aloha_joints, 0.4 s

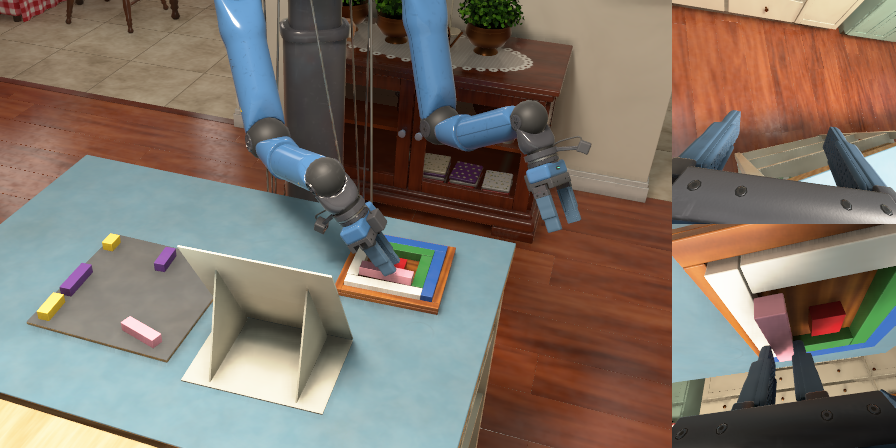R joints -14 26 84 28 -84 -46, 628 28 62, 27 54 -79, -89 45 0, 22. L joints 20 14 110 0 -84 -154, 599 402 106, 60 22 -77, 62 -74 27, 94. Torso joints 612. Base. Camera 1862 -331 1031, -81 16 -56, 18 98 2
[0.343, 0.243, 1.913, -0.006, -1.459, -2.693, 1.00, -0.246, 0.449, 1.471, 0.481, -1.468, -0.794, 0.24, 0.612, 0.000, 0.000, 0.000]

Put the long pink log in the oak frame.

[0.343, 0.243, 1.912, -0.006, -1.459, -2.693, 1.00, -0.244, 0.446, 1.450, 0.489, -1.442, -0.808, 0.18, 0.612, 0.000, 0.000, 0.000]
